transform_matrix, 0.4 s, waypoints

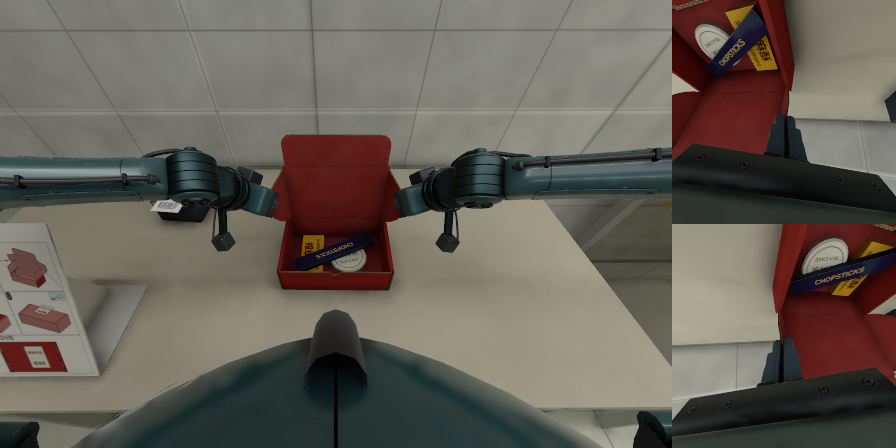R 513 -137 182, 59 26 -76, -40 92 1, 3. L 513 138 181, 58 -26 -77, 41 91 0, 2. Base. Head 0 48. Camera 108 0 568, 67 0 -74, 0 -100 0
right matrix: -0.702 -0.397 0.591 0.513 -0.298 0.918 0.262 -0.137 -0.647 0.008 -0.763 0.182; gripper: 0.003
left matrix: -0.708 0.405 0.579 0.513 0.312 0.914 -0.259 0.138 -0.634 -0.003 -0.773 0.181; gripper: 0.002
base: 0.000 0.000 0.000
head: 0.000 0.838

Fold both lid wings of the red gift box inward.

right matrix: -0.668 -0.040 0.743 0.496 -0.026 0.999 0.031 -0.114 -0.744 0.002 -0.668 0.169
left matrix: -0.679 0.050 0.733 0.496 0.039 0.999 -0.032 0.116 -0.733 0.007 -0.680 0.168; gripper: 0.003
